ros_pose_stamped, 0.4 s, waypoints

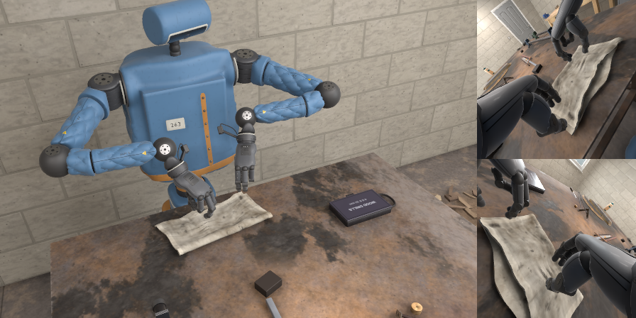R 438 -69 74, -1 -3 -100, 80 60 -2, 36, tips 17 20 123, 26 73 125, 6 73 124, -13 40 67. L 363 98 72, 3 -4 -100, -92 39 -5, 36, tips 17 -21 123, 26 -73 125, 6 -73 124, -13 -40 67. Camera 1427 -300 873, -80 29 -53, 37 93 -5
right_pose: {position: {x: 0.4381, y: -0.0693, z: 0.0738}, orientation: {x: 0.449, y: 0.894, z: -0.015, w: 0.003}}
right_gripper: {position: 0.0362}
right_thumb: {thumb_x: 0.0170, thumb_y: 0.0203, thumb_z: 0.1233}
right_index: {index_x: 0.0259, index_y: 0.0729, index_z: 0.1247}
right_middle: {middle_x: 0.0056, middle_y: 0.0731, middle_z: 0.1244}
right_ring: {ring_x: -0.0131, ring_y: 0.0402, ring_z: 0.0671}
left_pose: {position: {x: 0.3628, y: 0.0979, z: 0.0720}, orientation: {x: -0.553, y: 0.832, z: -0.027, w: 0.003}}
left_gripper: {position: 0.0356}
left_thumb: {thumb_x: 0.0169, thumb_y: -0.0207, thumb_z: 0.1232}
left_index: {index_x: 0.0259, index_y: -0.0728, index_z: 0.1247}
left_middle: {middle_x: 0.0056, middle_y: -0.0728, middle_z: 0.1244}
left_ring: {ring_x: -0.0131, ring_y: -0.0403, ring_z: 0.0671}

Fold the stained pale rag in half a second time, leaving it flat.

right_pose: {position: {x: 0.4525, y: 0.0054, z: 0.0712}, orientation: {x: 0.241, y: 0.970, z: -0.027, w: 0.004}}
right_gripper: {position: 0.0357}
right_thumb: {thumb_x: 0.0171, thumb_y: 0.0201, thumb_z: 0.1233}
right_index: {index_x: 0.0260, index_y: 0.0724, index_z: 0.1245}
right_middle: {middle_x: 0.0056, middle_y: 0.0724, middle_z: 0.1242}
right_ring: {ring_x: -0.0132, ring_y: 0.0406, ring_z: 0.0667}
left_pose: {position: {x: 0.3668, y: 0.1040, z: 0.0692}, orientation: {x: -0.368, y: 0.929, z: -0.046, w: 0.001}}
left_gripper: {position: 0.0358}
left_thumb: {thumb_x: 0.0170, thumb_y: -0.0203, thumb_z: 0.1232}
left_index: {index_x: 0.0260, index_y: -0.0727, index_z: 0.1248}
left_middle: {middle_x: 0.0056, middle_y: -0.0727, middle_z: 0.1245}
left_ring: {ring_x: -0.0133, ring_y: -0.0403, ring_z: 0.0666}
